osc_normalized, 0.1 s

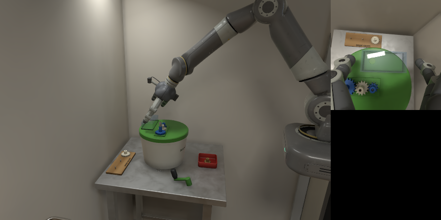R 754 -43 238, 54 6 -84, 21 -98 6, 137, tips 0 -82 176, 30 125 157, 0 79 178, -30 125 157. Camera 269 914 612, 37 -87 -32, -92 -39 0

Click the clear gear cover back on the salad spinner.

[0.000, 0.001, -0.039, 0.000, 0.000, 0.000, -0.81, 0.000, 0.000, 0.000, 0.000, 0.000, 0.000, 0.000, 0.000, 0.000, 0.000, 0.000, 0.000]
